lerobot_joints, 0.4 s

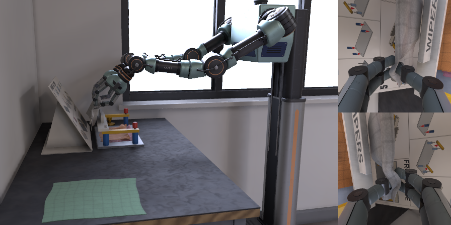R joints 54 -12 39 1 -50 1, 816 -73 174, 67 20 -72, 73 2 69, 0, tips 0 -7 147, 12 7 148, -12 7 148. L joints 51 -10 45 0 -52 3, 812 98 174, 68 -17 -71, -73 -2 -69, 0, tips 0 7 146, 12 -5 147, -12 -7 147. Torso joints 761. Base. Camera 831 1591 426, -21 -96 -19, -98 21 1
{"right_j1.pos": 54.4, "right_j2.pos": -11.6, "right_j3.pos": 39.0, "right_j4.pos": 0.5, "right_j5.pos": -49.9, "right_j6.pos": 0.8, "right_grip.pos": 0, "right_thumb_x.pos": 0.0, "right_thumb_y.pos": -6.6, "right_thumb_z.pos": 146.8, "right_index_x.pos": 11.5, "right_index_y.pos": 7.5, "right_index_z.pos": 148.0, "right_middle_x.pos": -11.5, "right_middle_y.pos": 6.7, "right_middle_z.pos": 147.7, "left_j1.pos": 51.2, "left_j2.pos": -10.2, "left_j3.pos": 45.2, "left_j4.pos": -0.5, "left_j5.pos": -52.5, "left_j6.pos": 2.6, "left_grip.pos": 0, "left_thumb_x.pos": 0.0, "left_thumb_y.pos": 7.2, "left_thumb_z.pos": 146.0, "left_index_x.pos": 11.5, "left_index_y.pos": -5.3, "left_index_z.pos": 147.1, "left_middle_x.pos": -11.5, "left_middle_y.pos": -6.7, "left_middle_z.pos": 147.2, "t1.pos": 761.3, "forward.pos": 0.0, "left.pos": 0.0, "turn_left.pos": 0.0}

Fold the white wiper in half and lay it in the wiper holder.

{"right_j1.pos": 48.3, "right_j2.pos": -11.7, "right_j3.pos": 47.2, "right_j4.pos": 1.5, "right_j5.pos": -55.8, "right_j6.pos": -0.2, "right_grip.pos": 0, "right_thumb_x.pos": 0.0, "right_thumb_y.pos": 7.8, "right_thumb_z.pos": 140.1, "right_index_x.pos": 11.5, "right_index_y.pos": -3.8, "right_index_z.pos": 143.0, "right_middle_x.pos": -11.5, "right_middle_y.pos": -3.9, "right_middle_z.pos": 143.2, "left_j1.pos": 45.8, "left_j2.pos": -10.4, "left_j3.pos": 52.2, "left_j4.pos": 0.3, "left_j5.pos": -58.0, "left_j6.pos": 1.8, "left_grip.pos": 0, "left_thumb_x.pos": 0.0, "left_thumb_y.pos": -5.4, "left_thumb_z.pos": 140.3, "left_index_x.pos": 11.5, "left_index_y.pos": 4.9, "left_index_z.pos": 142.5, "left_middle_x.pos": -11.5, "left_middle_y.pos": 4.2, "left_middle_z.pos": 142.5, "t1.pos": 761.3, "forward.pos": 0.1, "left.pos": 0.2, "turn_left.pos": 0.0}
